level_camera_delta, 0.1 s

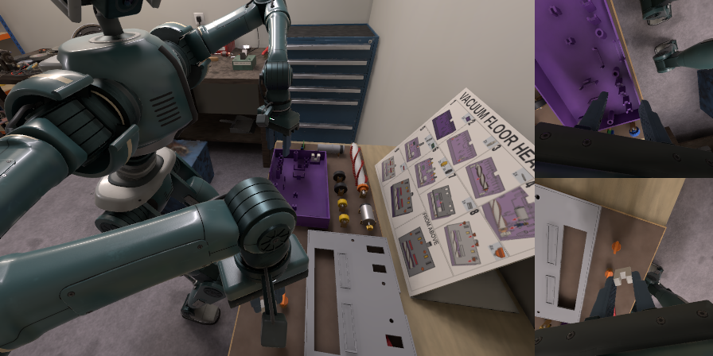R -16 399 158, 0 100 -1, -93 0 -36, 25. L 17 406 590, 0 100 1, -75 0 66, 48. Base. Camera 507, -3 66 75, 100 4 0

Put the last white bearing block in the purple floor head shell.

R525495549500512500495 L562502498499484500500 B500500500
